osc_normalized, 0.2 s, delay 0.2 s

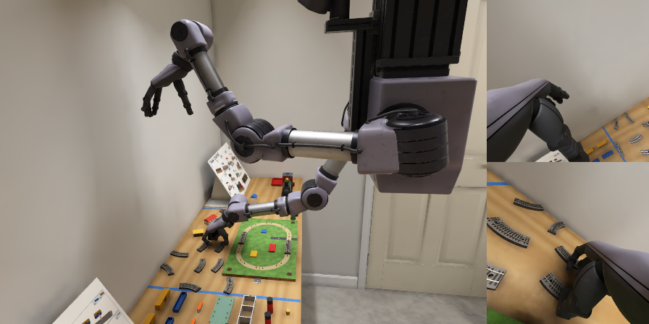R 602 -288 867, 0 -1 -100, 100 -8 0, 20, tips 16 22 108, 23 70 110, 5 44 74, -11 40 66, -27 38 59. L 623 -33 1485, 0 0 -100, -100 0 0, 96, tips 15 12 123, 26 -105 124, 5 -106 125, -16 -106 122, -40 -102 103. Base. Camera 240 815 1606, 19 -93 -30, -98 -18 -5

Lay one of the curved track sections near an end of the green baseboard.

[0.010, 0.028, 0.001, 0.000, 0.000, 0.000, 0.58, 0.000, 0.000, 0.000, 0.000, 0.000, 0.000, 0.000, 0.000, 0.000, 0.000, 0.000, 0.000, 0.000, 0.000, 0.000, 0.000, 0.000, 0.000, 0.000, 0.000, 0.000, -1.00, 0.000, 0.000, 0.000, 0.000, 0.000, 0.000, 0.000, 0.000, 0.000, 0.000, 0.000, 0.000, 0.000, 0.000, 0.000, 0.000, 0.000, 0.000]
